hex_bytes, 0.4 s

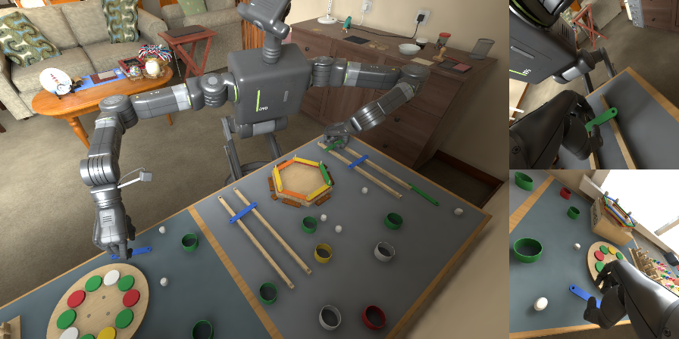R -350 603 321, 0 100 0, 21 0 -98, 12, tips 17 27 106, 17 67 108, 7 43 74, -10 40 66, -21 39 59. L 299 625 755, 1 100 0, 62 0 -78, 4, tips 18 -32 107, 18 -59 108, 6 -43 65, -10 -41 58, -21 -40 53. Base. Camera 637, -2 70 71, 100 3 0

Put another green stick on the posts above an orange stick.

800800800800800800DE28008008008008008008008008008008008008008008006A67C56E3800800800FFF8008008008008008008007F37FA7F47F77F7800800800800800800
